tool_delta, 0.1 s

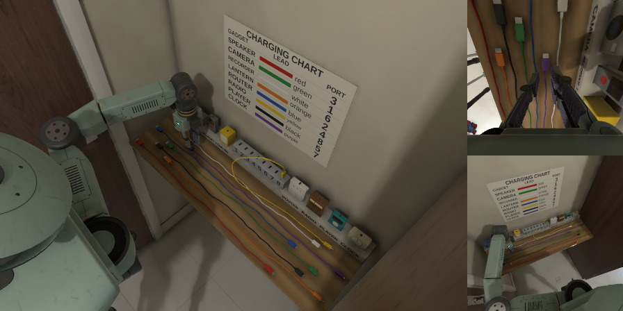R -143 903 778, 0 100 0, 71 0 71, 21. Base. Camera 960, 1 79 62, 100 -1 0

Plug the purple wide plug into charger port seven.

R499501522500500500500
